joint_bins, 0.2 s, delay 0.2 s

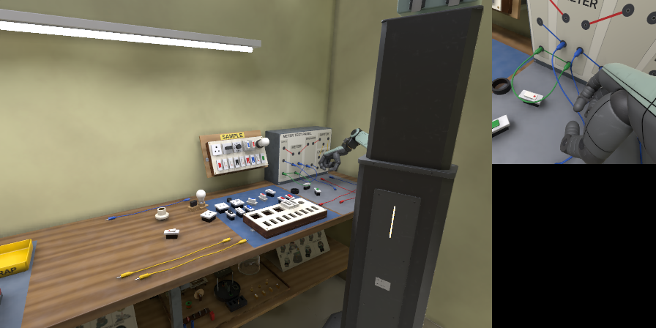R joints -40 21 73 38 -82 -34, 388 465 96, -41 0 -91, 15 99 -7, 9, tips 22 36 128, 23 76 131, 8 53 89, -13 48 80. Torso joints 766. Base. Camera -1071 -144 551, 74 62 -26, 65 -76 0

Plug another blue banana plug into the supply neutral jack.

130 145 90 124 119 83 19 128 128 128 128 128 128 128 128 128 128 128 128 128 128 128 128
